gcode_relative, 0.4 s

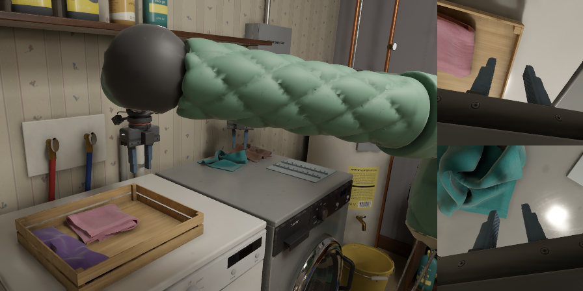R 848 -103 100, 0 -1 -100, -78 -63 1, 35. L 817 408 130, 0 0 -100, 5 -100 0, 42. Base. Camera 35 944 449, 64 -72 -26, -74 -67 4

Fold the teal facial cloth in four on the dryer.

T1 G91 G1 X0.9 Y12.2 Z-4.2 A0.4 B0.0 C13.3 S34.9
T2 G91 G1 X13.4 Y-36.9 Z-1.4 A0.0 B0.2 C1.8 S39.4
